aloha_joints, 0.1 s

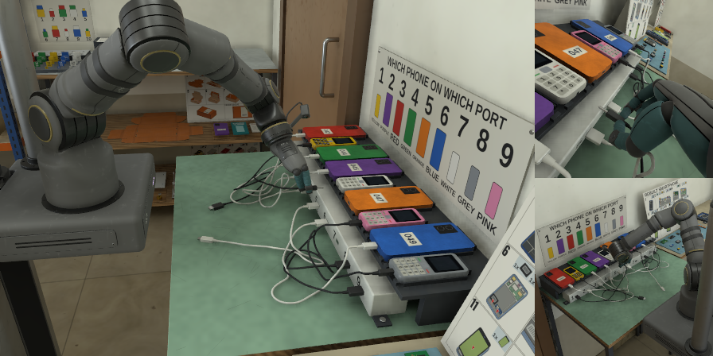R joints 43 51 67 116 84 -82 -16, 498 -23 67, 36 -1 -93, 4 -100 2, 0, tips 15 29 91, 15 46 92, 5 38 53. Torso joints 565. Base. Camera 297 -776 502, 14 88 -46, 99 -15 1
[0.745, 0.884, 1.162, 2.019, 1.469, -1.432, -0.287, 0.01, 0.015, 0.029, 0.091, 0.015, 0.046, 0.092, 0.005, 0.038, 0.053, 0.565, 0.000, 0.000, 0.000]

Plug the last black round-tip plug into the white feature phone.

[0.704, 0.912, 1.131, 1.941, 1.452, -1.427, -0.334, 0.00, 0.017, 0.042, 0.084, 0.019, 0.035, 0.085, 0.005, 0.038, 0.053, 0.565, 0.000, 0.000, 0.000]
